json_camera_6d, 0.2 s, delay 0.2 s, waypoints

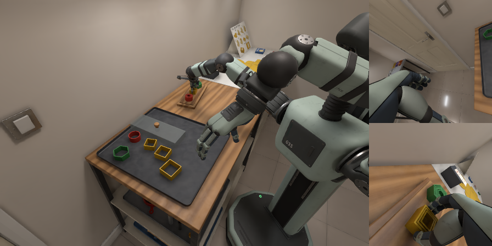R 63 -234 1316, -1 77 63, 35 -59 73, 39, tips 13 12 104, 20 64 105, 5 64 105, -8 36 47. L 82 51 451, 1 78 63, 94 -22 27, 81, tips 13 10 103, 18 -89 104, 3 -89 105, -11 -90 102. Base. Camera 1547, 0 -78 -63
{"right": {"position": [0.063, -0.234, 1.316], "rotation": [-0.938, -0.223, 0.264, 0.345, -0.592, 0.728], "gripper": 0.039, "thumb": [0.013, 0.012, 0.104], "index": [0.020, 0.064, 0.105], "middle": [0.005, 0.064, 0.105], "ring": [-0.008, 0.036, 0.047]}, "left": {"position": [0.082, 0.051, 0.451], "rotation": [-0.350, -0.586, 0.731, 0.937, -0.224, 0.270], "gripper": 0.081, "thumb": [0.013, 0.010, 0.103], "index": [0.018, -0.089, 0.104], "middle": [0.003, -0.089, 0.105], "ring": [-0.011, -0.090, 0.102]}, "base": [0.000, 0.000, 0.000]}

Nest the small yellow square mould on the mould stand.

{"right": {"position": [0.064, -0.233, 1.317], "rotation": [-0.940, -0.222, 0.260, 0.341, -0.593, 0.729], "gripper": 0.043, "thumb": [0.013, 0.010, 0.104], "index": [0.020, 0.067, 0.105], "middle": [0.005, 0.066, 0.105], "ring": [-0.008, 0.036, 0.047]}, "left": {"position": [0.082, 0.052, 0.451], "rotation": [-0.351, -0.586, 0.730, 0.937, -0.223, 0.270], "gripper": 0.081, "thumb": [0.013, 0.010, 0.103], "index": [0.018, -0.089, 0.104], "middle": [0.003, -0.089, 0.105], "ring": [-0.011, -0.090, 0.102]}, "base": [0.000, 0.000, 0.000]}
